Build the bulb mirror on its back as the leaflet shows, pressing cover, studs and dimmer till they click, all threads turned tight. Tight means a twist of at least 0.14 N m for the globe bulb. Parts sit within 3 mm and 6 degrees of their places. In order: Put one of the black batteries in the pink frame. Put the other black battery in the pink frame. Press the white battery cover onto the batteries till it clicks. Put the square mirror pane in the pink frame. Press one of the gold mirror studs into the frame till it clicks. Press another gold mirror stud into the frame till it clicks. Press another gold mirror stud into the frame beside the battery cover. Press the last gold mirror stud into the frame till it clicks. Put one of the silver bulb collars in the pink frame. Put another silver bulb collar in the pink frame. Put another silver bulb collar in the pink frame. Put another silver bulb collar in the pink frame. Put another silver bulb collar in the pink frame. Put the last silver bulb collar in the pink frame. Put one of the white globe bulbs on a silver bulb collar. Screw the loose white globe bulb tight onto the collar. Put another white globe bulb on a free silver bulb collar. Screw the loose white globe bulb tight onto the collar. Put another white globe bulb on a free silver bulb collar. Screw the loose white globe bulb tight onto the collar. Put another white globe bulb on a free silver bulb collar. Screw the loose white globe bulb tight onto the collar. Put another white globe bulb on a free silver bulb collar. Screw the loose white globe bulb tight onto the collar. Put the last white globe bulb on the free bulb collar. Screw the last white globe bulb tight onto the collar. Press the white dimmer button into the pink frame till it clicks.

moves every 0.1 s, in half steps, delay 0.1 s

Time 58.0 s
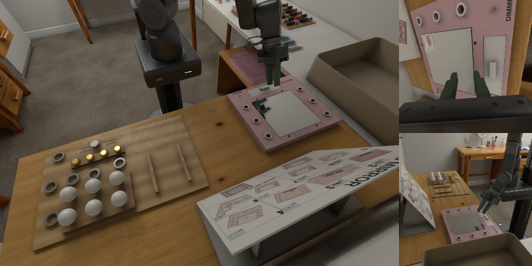C553 R562616392519587454468550581030e516483431

R414476460508528503500
R396484453509534503500
R386488450512538502500
R384492451512540502500
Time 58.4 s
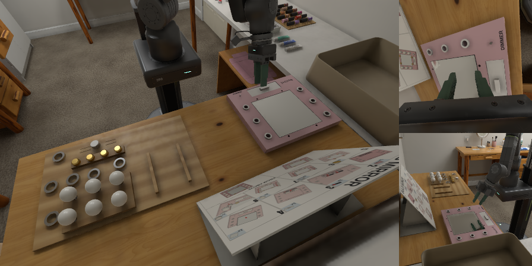C553 R545611384508590457484544588036e505477430

R384496451512542502500
R384498449513542500500
R384498449513542498500
R385500452513544498500
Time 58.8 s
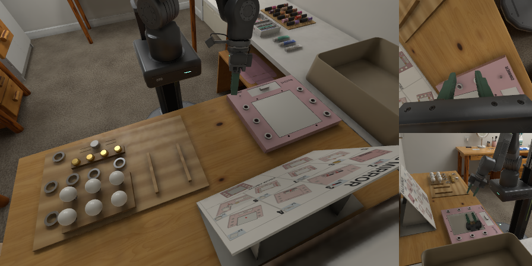C553 R520610374496594466512535593036e495473424

R385500452513544498500
R388500451512544496500
R388500451512544496500
R388500451512542496500
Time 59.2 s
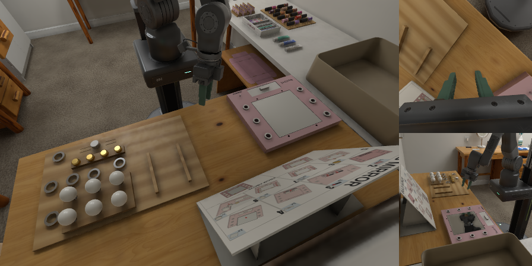C553 R495610363490597478543524587036e485472416

R388500451511542493500
R389500449509544493500
R389500449509544493500
R389500449509544493500
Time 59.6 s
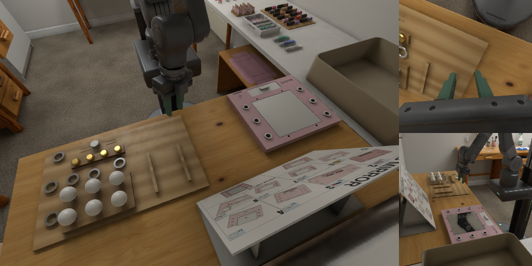C553 R470610353491599490570513570036e473473406

R389502449507542492500
R391510449507538492500
R396524451505530493500
R406536455502522494500
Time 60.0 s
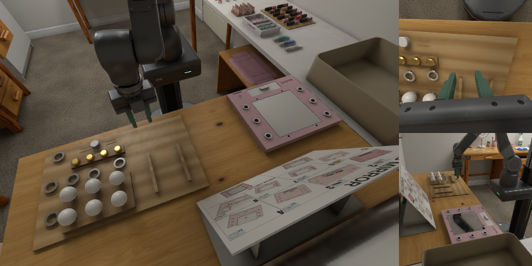C553 R446611342497600498589503546036e460477395

R421540464501514496500
R440540473500506500500
R460532482
R474522489
